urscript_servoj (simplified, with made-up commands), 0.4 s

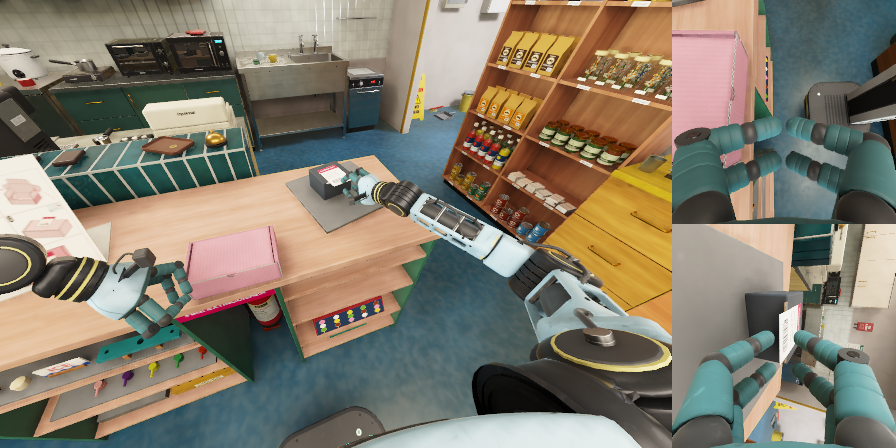R joints 36 54 -41 96 34 -27 29, 674 -270 969, 90 25 -35, 33 9 94, 18, tips 19 -17 131, 19 17 131, -19 16 131, -19 -16 131. L joints 44 66 -40 119 104 -80 42, 407 169 983, -2 -57 -82, -100 4 0, 2, tips 19 9 109, 19 -9 109, -19 -10 109, -19 9 109. Torso joints 684. Base. Head -20 45. Camera 130 -28 1386, 66 -24 -71, -34 -94 0
right: servoj([0.6311, 0.9354, -0.7206, 1.6681, 0.6019, -0.4640, 0.5022])
right: rq_move(215)
right: set_thumb([0.019, -0.017, 0.131])
right: set_index([0.019, 0.017, 0.131])
right: set_middle([-0.019, 0.016, 0.131])
right: set_ring([-0.019, -0.016, 0.131])
left: servoj([0.7724, 1.1547, -0.6918, 2.0758, 1.8170, -1.3997, 0.7399])
left: rq_move(250)
left: set_thumb([0.019, 0.009, 0.109])
left: set_index([0.019, -0.009, 0.109])
left: set_middle([-0.019, -0.010, 0.109])
left: set_ring([-0.019, 0.009, 0.109])
set_torso([0.684])
set_base([0.000, 0.000, 0.0000])
set_head([-0.3433, 0.7857])

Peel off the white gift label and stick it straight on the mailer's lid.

right: servoj([0.6251, 0.8617, -0.7157, 1.5842, 0.5318, -0.4477, 0.5122])
right: rq_move(214)
right: set_index([0.019, 0.017, 0.132])
right: set_middle([-0.019, 0.017, 0.131])
left: servoj([0.7718, 1.1560, -0.6913, 2.0775, 1.8177, -1.3990, 0.7401])
left: rq_move(249)
left: set_middle([-0.019, -0.010, 0.108])
set_base([0.000, 0.000, 0.0001])
